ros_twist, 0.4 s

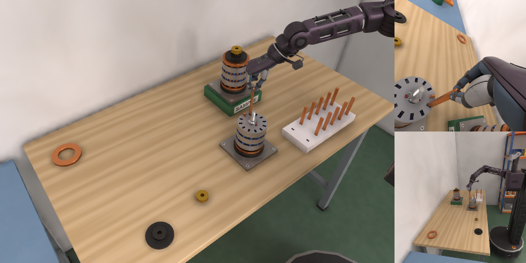R 564 48 243, 2 5 -100, 55 84 5, 0, tips 14 34 104, 15 47 106, 5 37 52, -9 36 47, -18 35 43. Base. Camera 19 681 891, 56 -42 -72, -60 -80 0

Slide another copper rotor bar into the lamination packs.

twist: {linear: {x: -0.001, y: 0.000, z: -0.011}, angular: {x: 0.00, y: 0.00, z: 0.00}}
gripper: {position: 0.000}
thumb: {thumb_x: 0.000, thumb_y: 0.000, thumb_z: 0.000}
index: {index_x: 0.000, index_y: 0.000, index_z: 0.000}
middle: {middle_x: 0.000, middle_y: 0.000, middle_z: 0.000}
ring: {ring_x: 0.000, ring_y: 0.000, ring_z: 0.000}
little: {little_x: 0.000, little_y: 0.000, little_z: 0.000}
cmd_vel: {linear: {x: 0.000, y: 0.000}, angular: {z: 0.000}}
